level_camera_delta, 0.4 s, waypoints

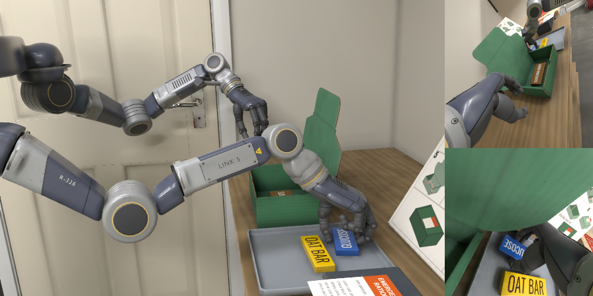R 218 407 753, 4 100 0, 99 -4 -15, 42, tips 15 15 124, 24 72 125, 6 72 126, -10 40 66, -21 39 60. L 64 285 1129, 12 98 -14, -64 18 75, 34, tips 15 -22 124, 24 -72 125, 7 -71 125, -10 -40 67, -21 -39 59. Base. Camera 1247, -2 27 96, 100 6 0

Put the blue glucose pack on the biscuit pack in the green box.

R500503499500500500482t501513499i500494499m500493498r500500497l500500497 L501500500500500500499t499500500i500500500m500499500r500500500l500499500 B500500500
